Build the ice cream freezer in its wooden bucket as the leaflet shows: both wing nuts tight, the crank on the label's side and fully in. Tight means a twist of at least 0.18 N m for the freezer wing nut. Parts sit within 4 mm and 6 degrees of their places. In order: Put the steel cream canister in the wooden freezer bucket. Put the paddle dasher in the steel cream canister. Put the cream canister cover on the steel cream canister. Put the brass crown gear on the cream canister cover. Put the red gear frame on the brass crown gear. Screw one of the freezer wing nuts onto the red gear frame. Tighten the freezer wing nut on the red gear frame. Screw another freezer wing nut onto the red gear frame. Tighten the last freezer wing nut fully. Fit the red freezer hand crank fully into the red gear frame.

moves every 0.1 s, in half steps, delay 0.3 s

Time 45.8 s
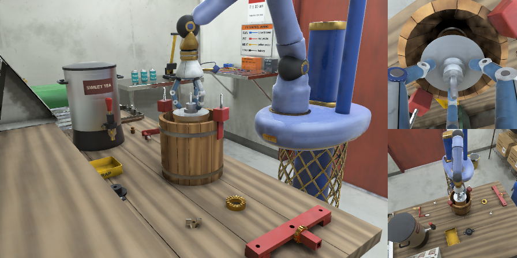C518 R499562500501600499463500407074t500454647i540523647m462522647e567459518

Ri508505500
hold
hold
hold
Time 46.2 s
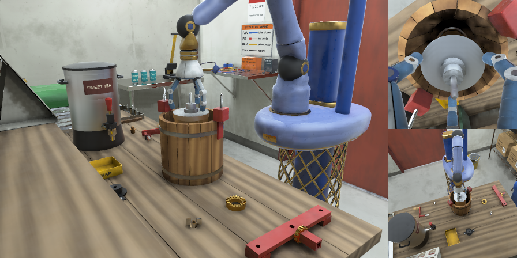C518 R499562500501600499463500407115t500434647i557533647m443533647e567459518

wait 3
R500498500
hold
R500498500
R500496500
R500486500
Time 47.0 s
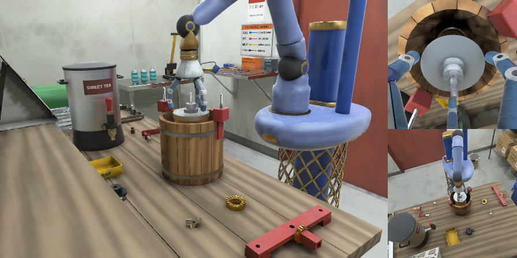C518 R499562500501600499463500407118t500433647i557534647m442533647e567459518

R500472500
R500448500
R500428496500502502500
R503422472496506512500
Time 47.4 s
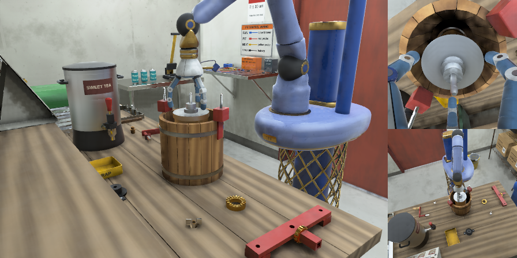C518 R499559500500600499463500407118t500433647i557534647m442534647e568458519

R505428442490508520500
R508450412485510526500
R506472398481512528500
R509498392477510523500
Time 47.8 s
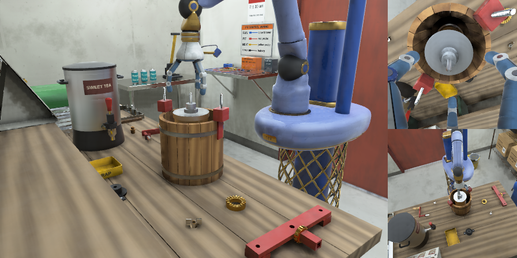C518 R499542492490599495459491409118t500433647i557534647m442534647e576455523

R513520392476510519500
R516540398478508515500
R522558406478508511500
R530572419482506506500
